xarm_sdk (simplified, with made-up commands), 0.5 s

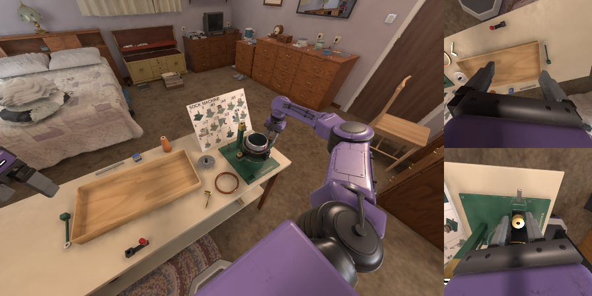R 499 -607 906, 0 1 -100, -97 -26 0, 34. L 509 268 1150, 0 0 -100, 45 89 0, 94. Base. Head -32 47. Camera 118 -42 1485, 58 -36 -73, -53 -85 0
right.set_servo_cartesian([498.9, -607.3, 905.6, -180.0, 0.3, -74.8])
right.set_gripper_position(306)
left.set_servo_cartesian([508.7, 268.1, 1150.2, 179.9, 0.0, 153.1])
left.set_gripper_position(850)
base.move(0.0, 0.0, 0.0)
head.move(-32.0, 46.9)

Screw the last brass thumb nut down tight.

right.set_servo_cartesian([499.2, -607.1, 905.7, -180.0, 0.4, -14.3])
left.set_servo_cartesian([508.7, 268.0, 1150.1, 179.9, 0.0, 153.1])
base.move(0.1, 0.0, 0.0)
